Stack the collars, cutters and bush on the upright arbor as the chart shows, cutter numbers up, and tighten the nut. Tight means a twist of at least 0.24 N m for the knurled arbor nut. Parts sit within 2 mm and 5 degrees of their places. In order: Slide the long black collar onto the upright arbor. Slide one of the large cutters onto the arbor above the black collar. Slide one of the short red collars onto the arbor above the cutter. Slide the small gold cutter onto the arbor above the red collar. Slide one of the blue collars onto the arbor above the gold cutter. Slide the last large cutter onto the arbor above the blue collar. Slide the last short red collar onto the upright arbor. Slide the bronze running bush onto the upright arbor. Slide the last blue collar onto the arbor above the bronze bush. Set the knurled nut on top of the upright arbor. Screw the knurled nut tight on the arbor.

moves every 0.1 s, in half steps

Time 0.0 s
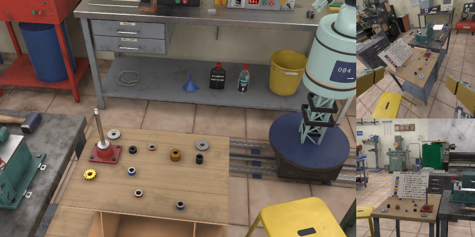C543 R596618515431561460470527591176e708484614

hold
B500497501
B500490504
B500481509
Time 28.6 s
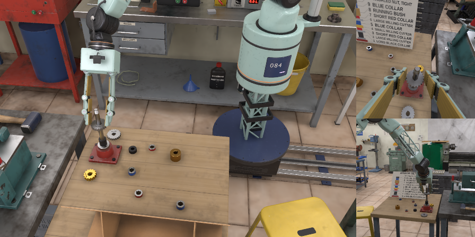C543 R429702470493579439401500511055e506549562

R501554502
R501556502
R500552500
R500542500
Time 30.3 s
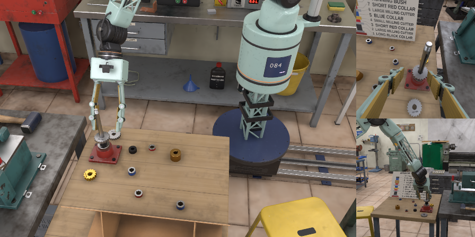C543 R436714477492578438401502516074e504552563

R577490518500512494474
R574504476500510494500
R574512443498510496500
R564520419499510498500
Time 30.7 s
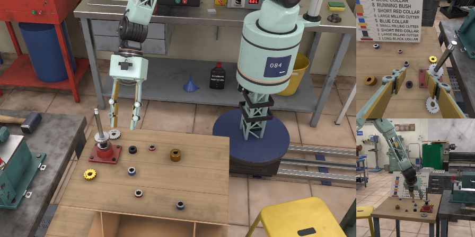C543 R452713474488577438403505525054e512545558

R550524408498510501500
R536528403500512504500
R523534399499512507500
R508536399499512507500
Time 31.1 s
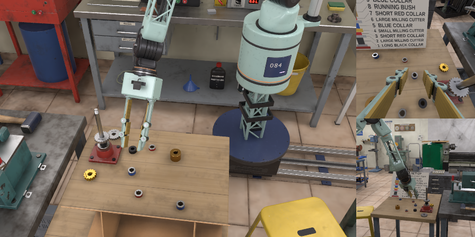C543 R460719454482577438405503532048e519550542

R495538400496510506500
R497536399496506506500
R507530402496504506500
R520514418
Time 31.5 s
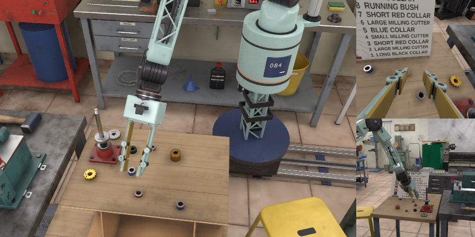C543 R461727433477575439407501537048e522561527

R529502438
R523496462
R514498481
R504498494
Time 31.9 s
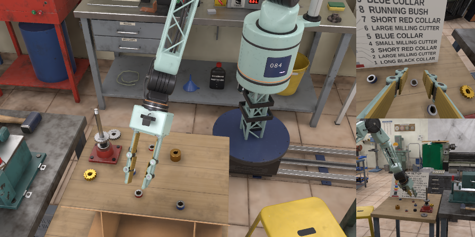C543 R466727423475575438407500537048e527563521

hold
hold
hold
R498512501
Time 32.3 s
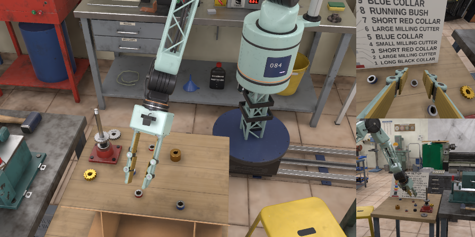C543 R466727423475574438407500537048e527563521

R498526501
R498540501
R501546502
R501546502
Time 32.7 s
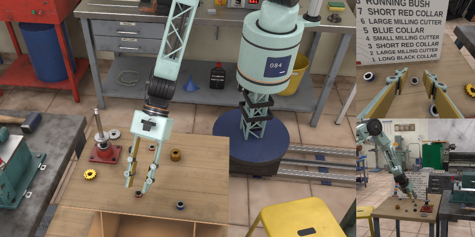C543 R466734423475574438407501537048e525568519

R500540500
R500524500
R500514500
hold
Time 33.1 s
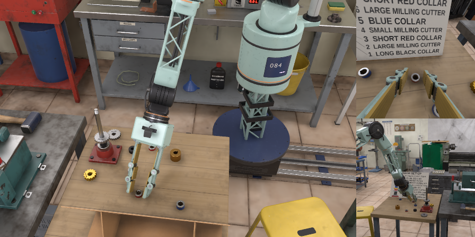C543 R466740423475574438407501537048e523573517

R500500500
R500500500
R500500500500500500460
R500500500500500500460
R500500500500500500460
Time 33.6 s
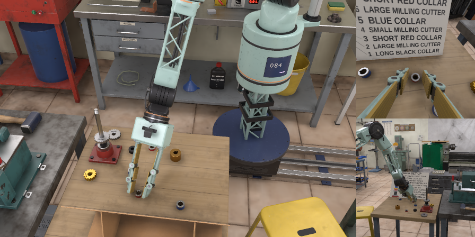C543 R466741423475574438407500537042e523573517

R500500500500500500460
R500500500500500500471
hold
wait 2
R498486501
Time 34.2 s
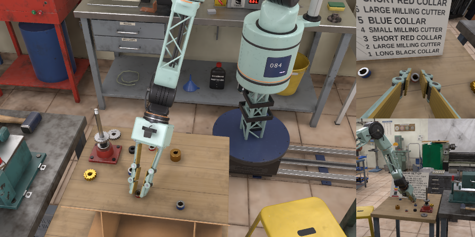C543 R466741423475574438407501537026e523573517

R497468503502502499500
R487440516503508497500
R475422528504516494500
R461410542507524491500
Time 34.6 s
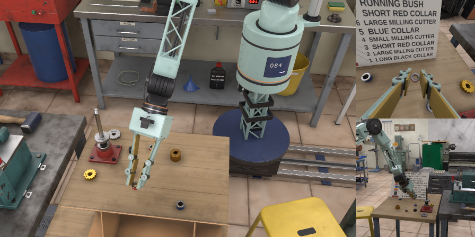C543 R464732425473575439409501541026e526564522

R456414546510528487500
R460428540509528490500
R467440531508528494500
R472448527507526497500
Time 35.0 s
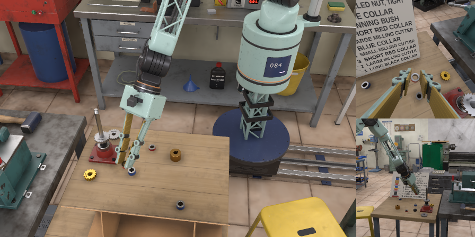C543 R455714435468580449420506560026e530551529

R467438529508530499500
R464430532508536499500
R468434533506536500500
R467438525506532504500
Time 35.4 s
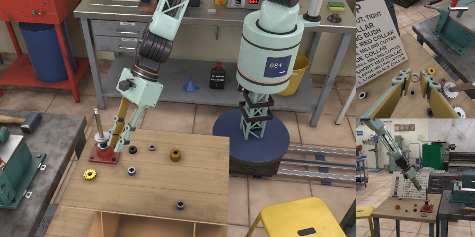C543 R450702441461582459434505575026e536542533

R472452527506530504500
R465442525503532507500
R461436536502536510500
R457434544501538513500
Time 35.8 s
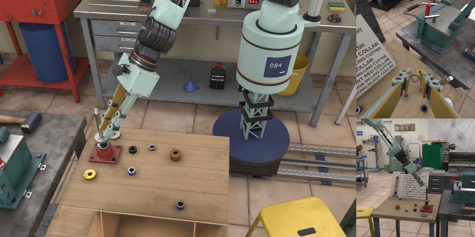C543 R443690448451582470452503588026e540537535

R453436548499540513500
R450446551499538513500
R449460556501534513500
R455480549500526511500
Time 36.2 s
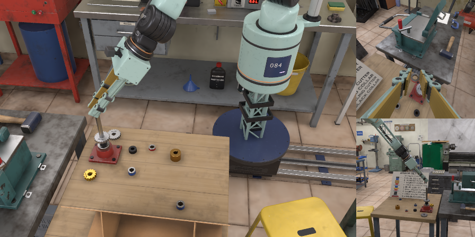C543 R433678459439577484477502597026e542533538

R467492540501518508500
R478500526502510506500
R488502514502504504500
hold
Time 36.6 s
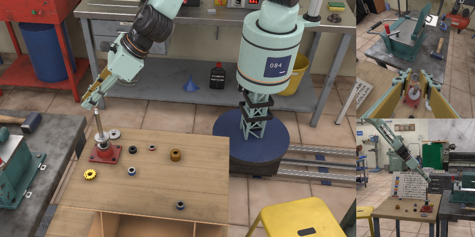C543 R426676466434575491487501599026e541534539

hold
hold
R509504505
R515508511
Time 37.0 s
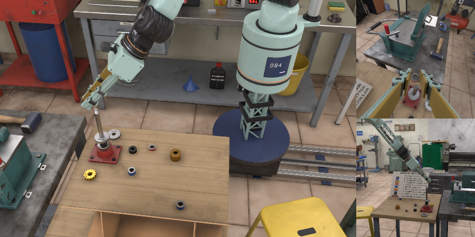C543 R427677466434574491487500599026e541534538

R521518513
R518528512
R512532508
R505530502
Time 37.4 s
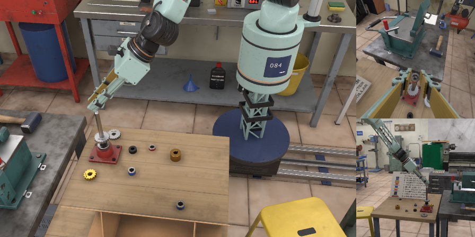C543 R430681469433574491487501599026e542534538

R502530499
R500528500
R500526500
R500528500
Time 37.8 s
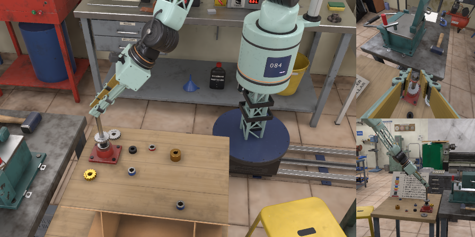C543 R431687469434574491487500599026e540537535

R500536500
R500540500
R500544500
R500548500
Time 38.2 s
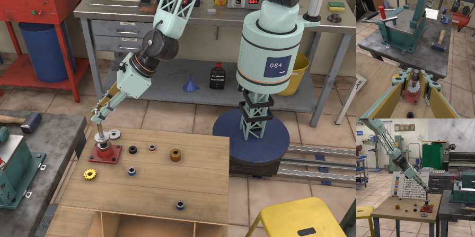C543 R431696469434574491488500599026e537542532

R500554500
R500552500
R500552500
R500552500
